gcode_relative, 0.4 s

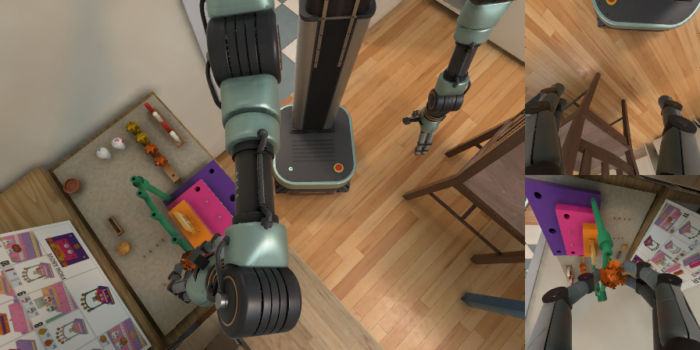R 596 -329 1080, -17 -56 -81, 82 -54 21, 27, tips 0 -22 145, 12 21 146, -12 22 147. L 144 333 624, -4 12 -99, -100 1 4, 126, tips 0 75 145, 12 -74 147, -12 -74 147. Base. Camera 600 -170 1592, -30 -6 -95, 0 100 -7

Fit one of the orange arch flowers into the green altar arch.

T1 G91 G1 X0.2 Y-0.6 Z-3.6 A0.0 B0.0 C0.0 S12.2
T2 G91 G1 X-0.3 Y-0.1 Z0.0
